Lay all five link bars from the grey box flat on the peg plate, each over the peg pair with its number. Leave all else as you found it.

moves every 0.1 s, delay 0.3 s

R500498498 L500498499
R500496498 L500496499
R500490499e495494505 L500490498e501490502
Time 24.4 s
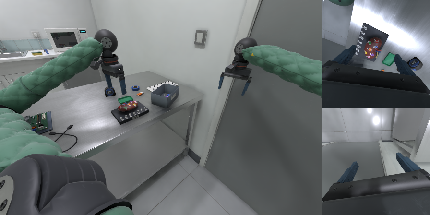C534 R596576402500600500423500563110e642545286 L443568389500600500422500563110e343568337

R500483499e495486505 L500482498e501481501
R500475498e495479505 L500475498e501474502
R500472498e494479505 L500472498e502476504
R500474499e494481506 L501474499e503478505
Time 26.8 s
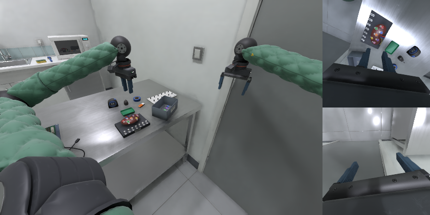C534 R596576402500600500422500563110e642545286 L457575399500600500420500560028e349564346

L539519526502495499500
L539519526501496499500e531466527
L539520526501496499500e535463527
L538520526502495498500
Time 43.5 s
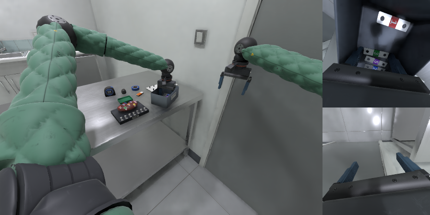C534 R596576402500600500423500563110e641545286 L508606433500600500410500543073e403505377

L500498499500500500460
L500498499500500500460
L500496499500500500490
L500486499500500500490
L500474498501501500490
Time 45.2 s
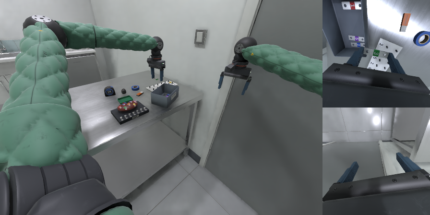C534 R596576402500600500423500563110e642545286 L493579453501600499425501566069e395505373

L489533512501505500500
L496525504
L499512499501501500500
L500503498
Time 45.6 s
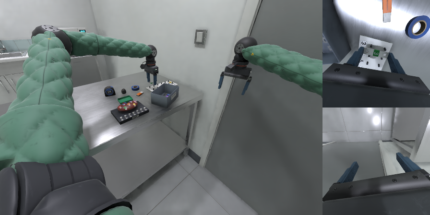C534 R596576402500600500423500563110e642545285 L481593468500600499436500577069e395512376

hold
hold
hold
hold
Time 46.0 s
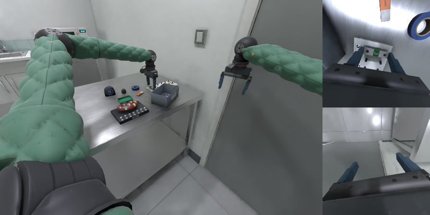C534 R596576401500600500423500563110e642545285 L481599469500600500437500577069e395514377

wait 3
L501498498
L501500499
L500502499
L499504498
L499505498
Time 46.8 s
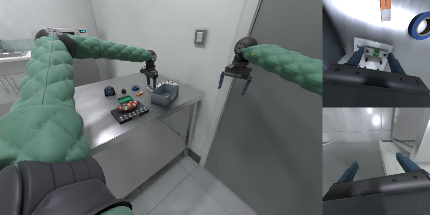C534 R596576402500600500423500563110e642545285 L481599469500600500437500577069e396514377

L500506498
L500504498
L500501498
L500499498
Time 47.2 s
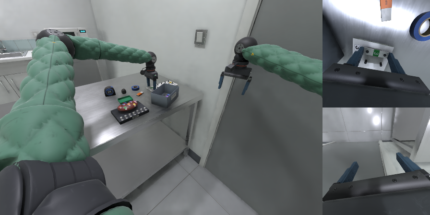C534 R596576402500600500423500563110e642545285 L481602469500600500437500577069e396515378

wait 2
L500498498500500500510
L500498498500500500509
hold
L500498499
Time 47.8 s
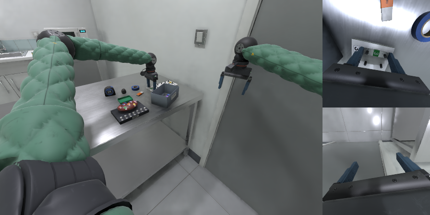C534 R596576401500600500423500563110e642545285 L481603469500600500437500577069e396515378

hold
hold
hold
hold
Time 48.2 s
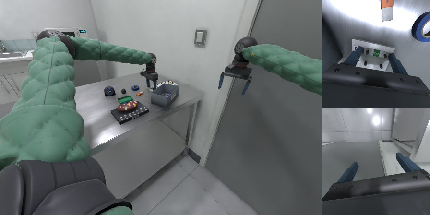C534 R596576402500600500423500563110e642545285 L481603469500600500437500577078e396515378

hold
L500486498500499500500
L502473496500494500500
L506463491500480500500
L511460485500466500500
L516466480500459500500
L520474477500456500500
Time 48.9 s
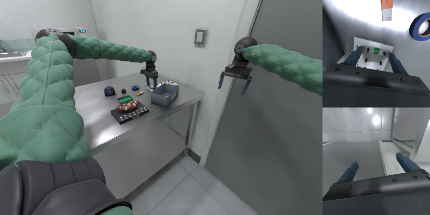C534 R596576401500600500423500563110e642545285 L481598468500600500434500575078e396514377

L521483475499456500500
L522489474499456500500e516484501
L522493472500456500500
L523496471500456500500
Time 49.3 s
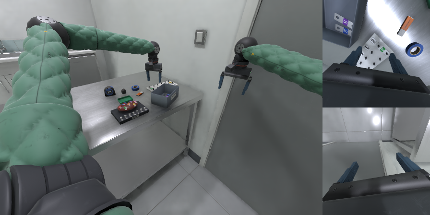C534 R596576402500600500423500563110e642545286 L488585461500600501404500526078e397504374

L526498469500455500500
L526500469500458500500
L522502473500467500500
L517502479500477499500
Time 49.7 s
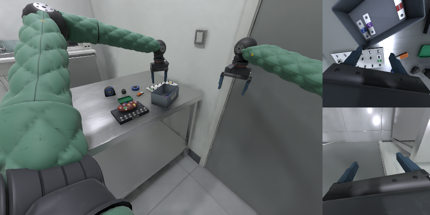C534 R596576402500600500422500563110e642545285 L498582449500600500408500461078e401496371

L510501488500488499500
hold
hold
L500497499500500500500
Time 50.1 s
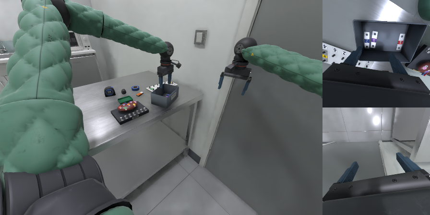C534 R596576402500600500423500563110e641545286 L507584439500600501439500421078e407487370

L500497498500500500460
L500497498500500500460
L500498498500500500460
L500498499500500500460
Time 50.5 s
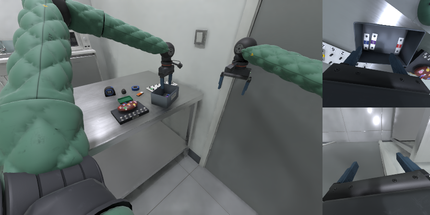C534 R596576402500600500423500563110e641545286 L508584438500600500441500419078e408487369

L500498499500500500480
hold
L500500498
L500507498
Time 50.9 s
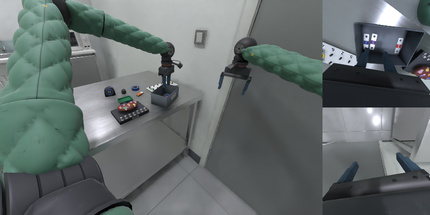C534 R596576402500600500423500563110e641545286 L508584438500600500441500419032e408487369

L500516499
L500527499
L499533499
L500531499
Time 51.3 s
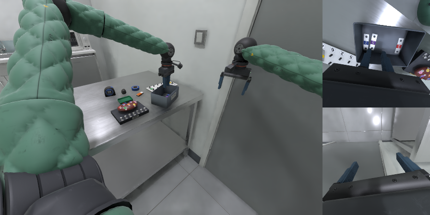C534 R596576402500600500423500563110e641545286 L508586438500600500441500419028e408487370

L500525498
L500517498
L500512498
L499505498
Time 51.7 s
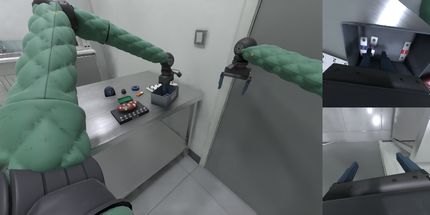C534 R596576402500600500423500563110e641545286 L508599438500600500441500419028e411491373

L499500497
L497500495
L495500492
L495500493
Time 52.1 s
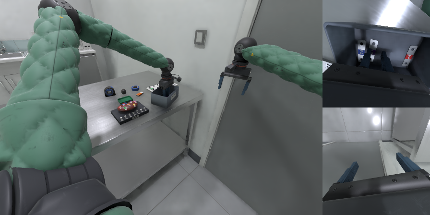C534 R596576402500600500423500563110e641545286 L508605438500600500441500419028e412493375

L497499495
L498496497
L500493499
L504493504
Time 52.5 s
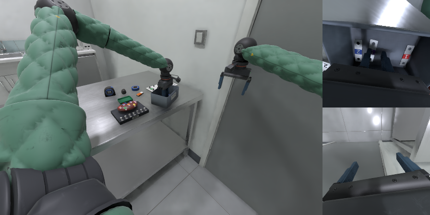C534 R596576402500600500423500563110e641545286 L507605436500600500441501419028e410493374

L507496508
L506502506
L502505502
hold
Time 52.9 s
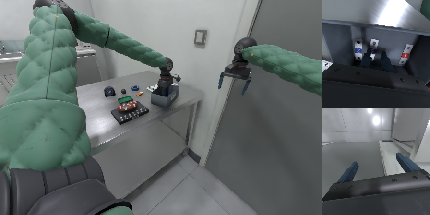C534 R596576402500600500422500563110e641545286 L507604436500600500441500419028e410493374

hold
L500498498
hold
hold
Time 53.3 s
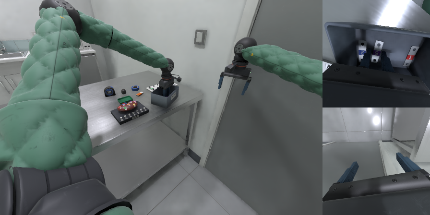C534 R596576402500600500423500563110e641545286 L508606438500600500441500419028e412493375

hold
L500498499500500500472
hold
hold
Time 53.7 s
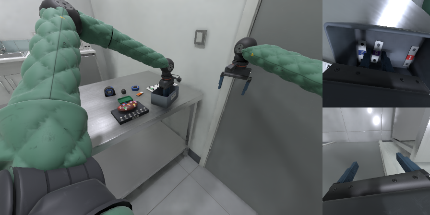C534 R596576402500600500423500563110e641545286 L508606438500600500441500419028e412493375

hold
L500491498
L500481498
L500467499500501500500
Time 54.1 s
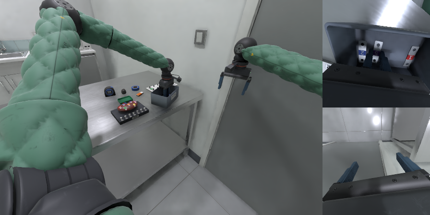C534 R596576402500600500423500563110e641545286 L508606438500600500441500419019e412494375

L500455499500503500500
L499450503500505500500
L496451510500505500500
L493463522500505501500
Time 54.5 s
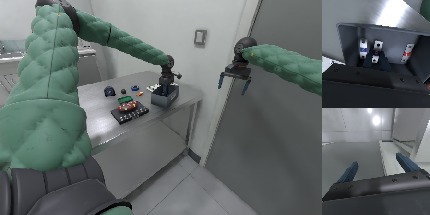C534 R596576402500600500423500563110e641545285 L508598438500600500441500419019e411491373

L489482536500506501500
L487498546500506500500
L486508548501506500500
L485512547501506500500
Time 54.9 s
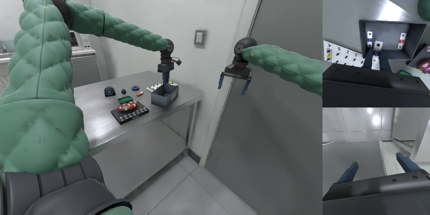C534 R596576402500600500423500563110e641545286 L507579444500600500435500424019e408488370

L486515546501506500500
L488521541501506500500
L490528535501505500500
L492531525501503500500
